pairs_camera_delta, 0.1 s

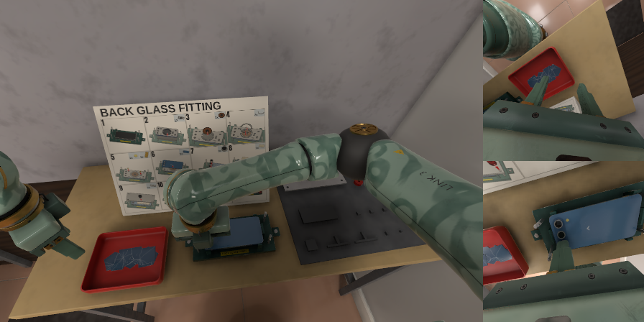R -79 192 497, 1 67 75, 99 -9 7, 0. L -347 162 415, 0 67 74, -79 -46 41, 56. Base. Head -7 49. Camera 547, 0 -66 -75

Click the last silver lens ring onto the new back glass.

R: position x=+13 y=-17 z=-18 grip=+17 | L: position x=+0 y=+0 z=+0 | base forward=+0 left=+0 turn_left=+0.0
